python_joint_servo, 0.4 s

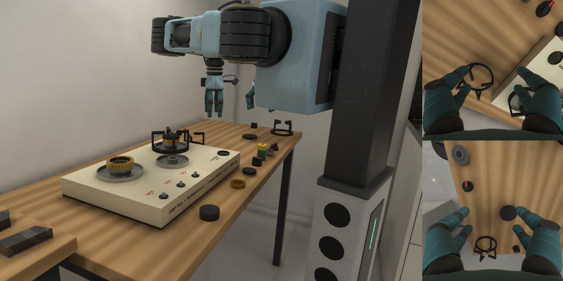R joints 81 82 -84 123 87 -88 27, 388 -324 162, 1 0 -100, 97 25 0, 76, tips 18 -46 131, 19 46 131, -19 45 131, -19 -46 131. L joints 91 -2 -95 75 92 -86 36, 444 -89 162, 0 0 -100, -77 64 0, 80, tips 18 48 131, 19 -48 131, -19 -48 131, -19 48 131. Torso joints 713. Base. Camera -291 715 361, 65 -71 -28, -73 -68 3
right.servo_j([1.409, 1.432, -1.464, 2.150, 1.517, -1.532, 0.463])
right.gripper.move(0.076)
right.move_thumb(0.018, -0.046, 0.131)
right.move_index(0.019, 0.046, 0.131)
right.move_middle(-0.019, 0.045, 0.131)
right.move_ring(-0.019, -0.046, 0.131)
left.servo_j([1.589, -0.038, -1.650, 1.301, 1.608, -1.500, 0.637])
left.gripper.move(0.080)
left.move_thumb(0.018, 0.048, 0.131)
left.move_index(0.019, -0.048, 0.131)
left.move_middle(-0.019, -0.048, 0.131)
left.move_ring(-0.019, 0.048, 0.131)
torso.move(0.713)
base.move(0.000, 0.000, 0.000)

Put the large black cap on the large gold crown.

right.servo_j([1.409, 1.432, -1.465, 2.148, 1.518, -1.531, 0.461])
right.move_thumb(0.019, -0.046, 0.131)
right.move_ring(-0.019, -0.045, 0.131)
left.servo_j([1.589, -0.041, -1.651, 1.296, 1.608, -1.501, 0.635])
left.move_ring(-0.019, 0.049, 0.131)
base.move(0.005, -0.092, 0.004)
